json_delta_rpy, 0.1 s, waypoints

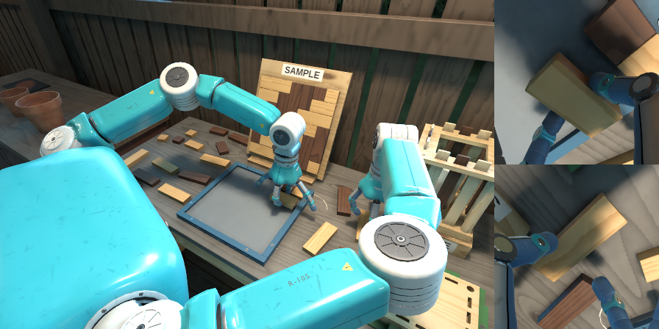R 596 -232 60, 0 0 -100, -50 86 0, 43, tips 0 -28 123, 96 0 108, 0 28 123, -96 0 108. L 487 -39 38, 0 0 -100, 94 33 0, 32, tips 0 23 123, 88 0 115, 0 -23 123, -88 0 115. Base. Camera 84 -448 588, 45 65 -60, 81 -59 -4

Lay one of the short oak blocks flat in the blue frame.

{"right": {"position": {"x": -0.5, "y": 0.2, "z": 0.1}, "thumb": {"thumb_x": 0.0, "thumb_y": -0.2, "thumb_z": -0.7}, "index": {"index_x": 0.3, "index_y": 0.0, "index_z": 0.4}, "middle": {"middle_x": 0.0, "middle_y": 0.2, "middle_z": -0.2}, "ring": {"ring_x": -0.1, "ring_y": 0.0, "ring_z": -0.1}}, "left": {"position": {"x": 1.6, "y": -3.6, "z": -11.6}, "rotation": {"roll": 0.3, "pitch": -0.1, "yaw": 0.3}, "grip": 0.14, "thumb": {"thumb_x": 0.0, "thumb_y": -3.5, "thumb_z": -0.1}, "index": {"index_x": -0.1, "index_y": 0.0, "index_z": 0.1}, "middle": {"middle_x": 0.0, "middle_y": 5.7, "middle_z": -1.8}, "ring": {"ring_x": 0.1, "ring_y": 0.0, "ring_z": 0.1}}, "base": {"forward": -1.0, "left": 0.0, "turn_left": 0.0}}
